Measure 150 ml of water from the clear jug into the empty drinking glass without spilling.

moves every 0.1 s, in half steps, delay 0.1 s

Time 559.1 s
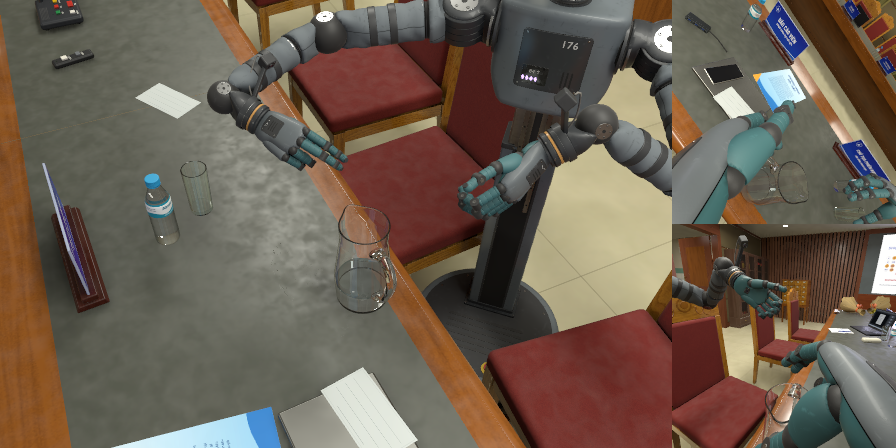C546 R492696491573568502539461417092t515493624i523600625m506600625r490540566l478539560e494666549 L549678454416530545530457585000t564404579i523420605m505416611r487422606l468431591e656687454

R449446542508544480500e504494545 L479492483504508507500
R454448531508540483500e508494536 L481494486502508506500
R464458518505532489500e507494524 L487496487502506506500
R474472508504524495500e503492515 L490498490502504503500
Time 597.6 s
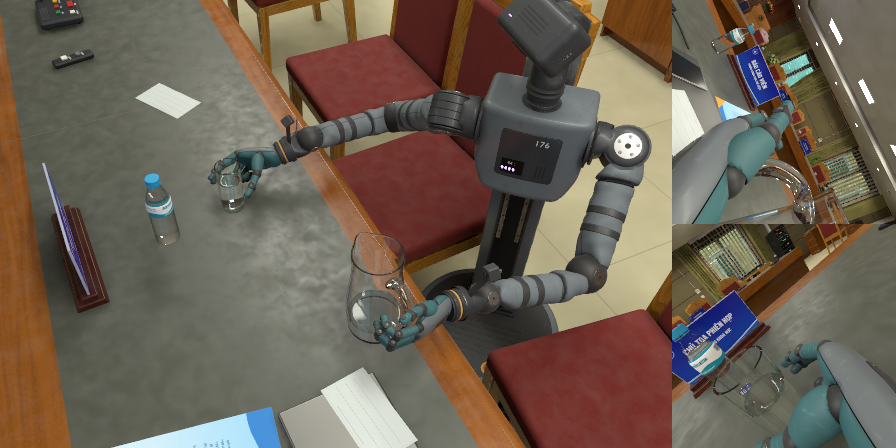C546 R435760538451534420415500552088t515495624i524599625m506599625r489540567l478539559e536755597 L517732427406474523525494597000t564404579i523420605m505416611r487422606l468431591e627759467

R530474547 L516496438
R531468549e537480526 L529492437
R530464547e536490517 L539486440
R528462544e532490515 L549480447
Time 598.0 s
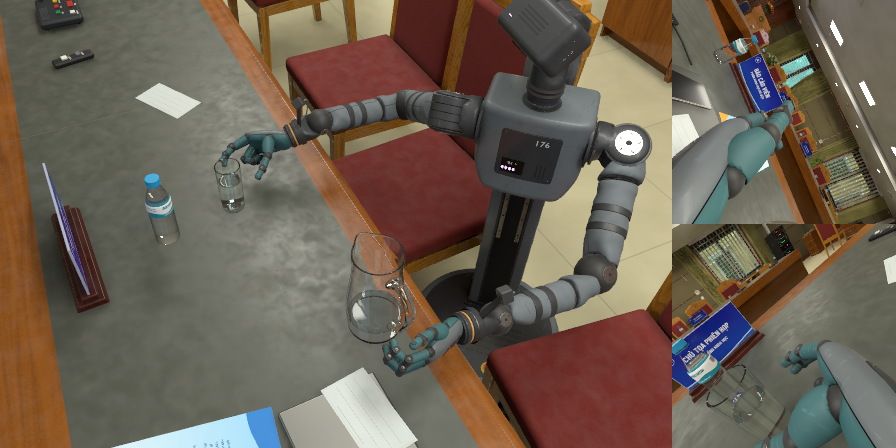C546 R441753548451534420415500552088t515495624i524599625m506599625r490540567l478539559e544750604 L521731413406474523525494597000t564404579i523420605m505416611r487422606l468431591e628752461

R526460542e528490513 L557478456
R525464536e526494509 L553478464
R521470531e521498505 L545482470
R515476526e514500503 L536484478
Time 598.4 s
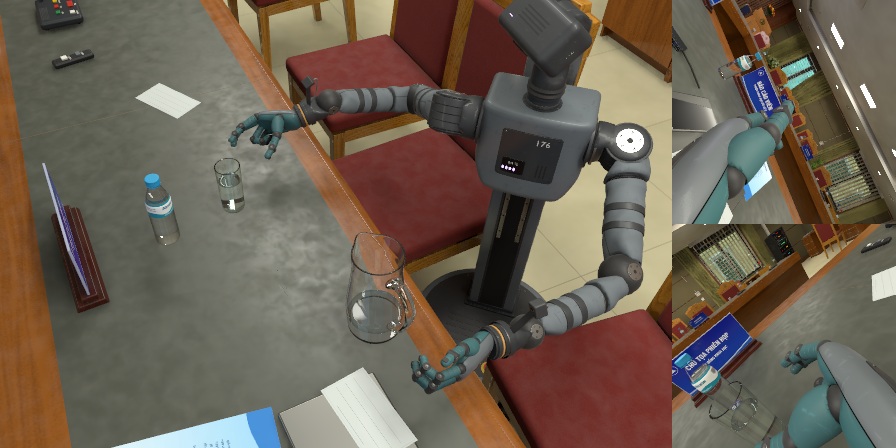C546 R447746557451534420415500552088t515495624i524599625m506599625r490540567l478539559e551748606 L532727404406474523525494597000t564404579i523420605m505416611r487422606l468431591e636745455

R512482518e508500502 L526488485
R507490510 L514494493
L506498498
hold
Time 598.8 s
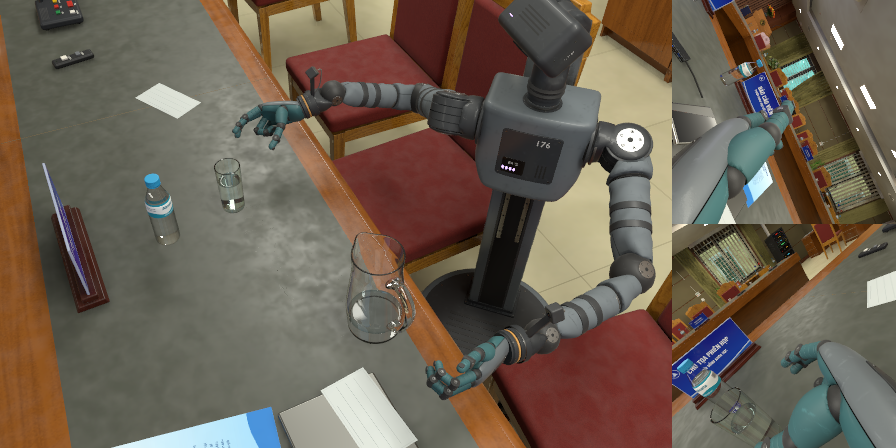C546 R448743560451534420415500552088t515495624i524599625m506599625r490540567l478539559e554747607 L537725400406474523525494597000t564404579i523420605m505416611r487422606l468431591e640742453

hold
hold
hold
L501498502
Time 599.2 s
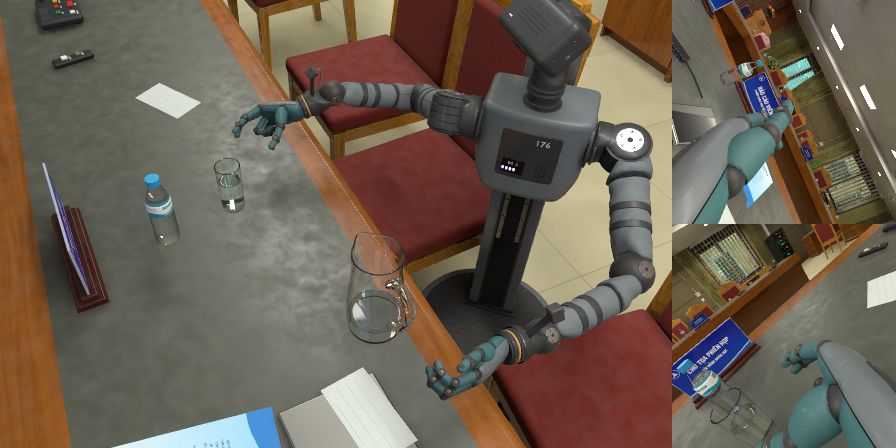C546 R448743560451534420415500552088t515495624i524599625m506599625r490540567l478539559e553747607 L537725400406474523525494597000t564404579i523420605m505416611r487422606l468431591e640742453

hold
hold
R504498502 L501500502
hold
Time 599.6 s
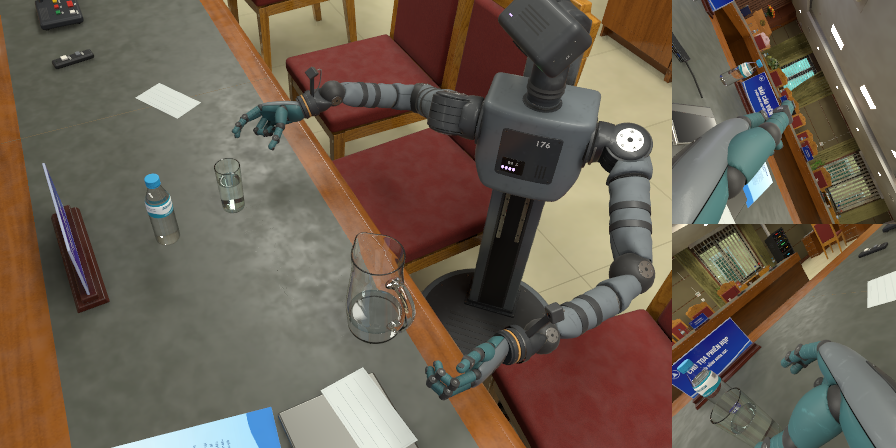C546 R448743560451534420415500552088t515495624i524599625m506599625r490540567l478539559e553747607 L536725400406474523525494597000t564404579i523420605m505416611r487422606l468431591e640742453

hold
hold
hold
hold
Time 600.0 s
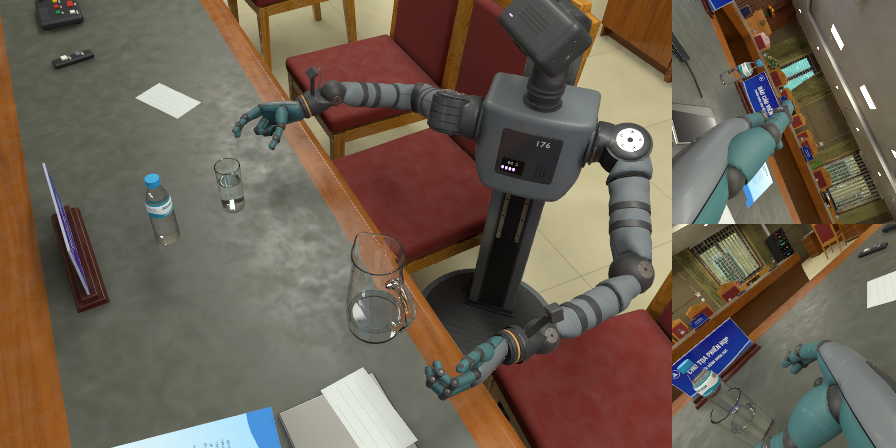C546 R448743560451534420415500552088t515495624i524599625m506599625r490540567l478539559e554747607 L536725400406474523525494597000t564404579i523420605m505416611r487422606l468431591e640742453

hold
hold
hold
hold
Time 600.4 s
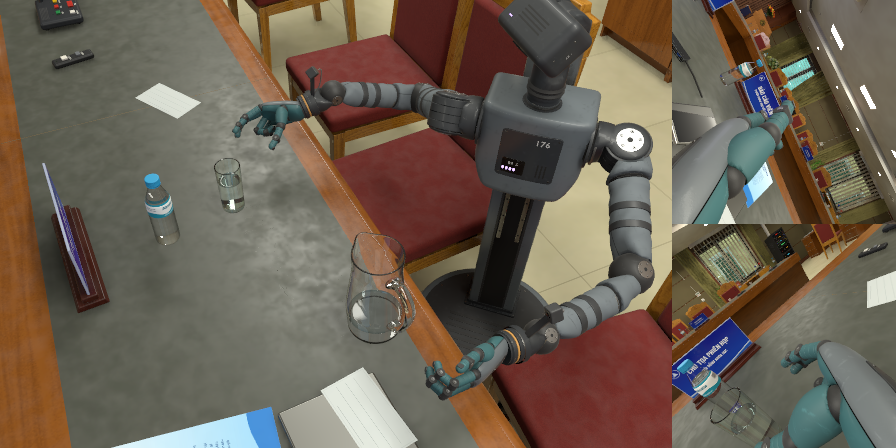C546 R448743560451534420415500552088t515495624i524599625m506599625r490540567l478539559e554747607 L536725400406474523525494597000t564404579i523420605m505416611r487422606l468431591e640742453

hold
hold
hold
hold
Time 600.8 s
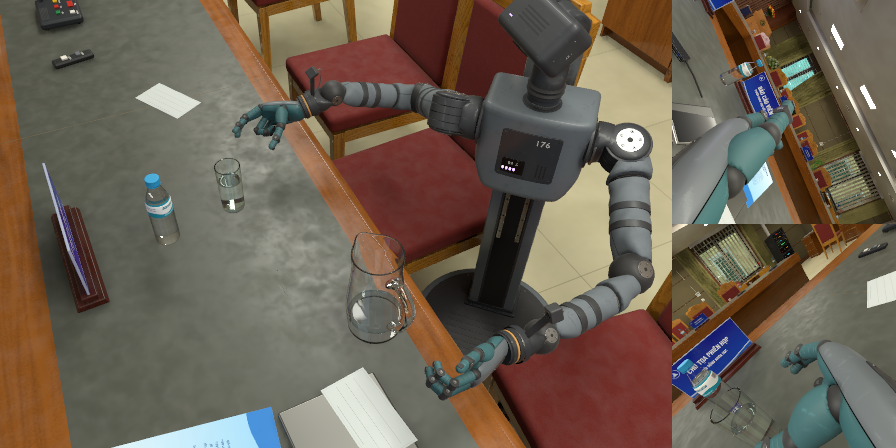C546 R448743560451534420415500552088t515495624i524599625m506599625r490540567l478539559e554747607 L536725400406474523525494597000t564404579i523420605m505416611r487422606l468431591e640742453

hold
hold
hold
hold
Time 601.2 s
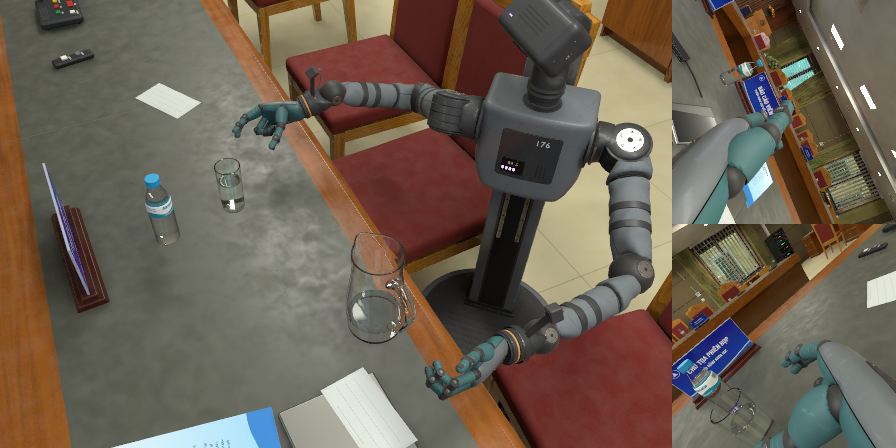C546 R448743560451534420415500552088t515495624i524599625m506599625r490540567l478539559e554747607 L536725400406474523525494597000t564404579i523420605m505416611r487422606l468431591e640742453

done
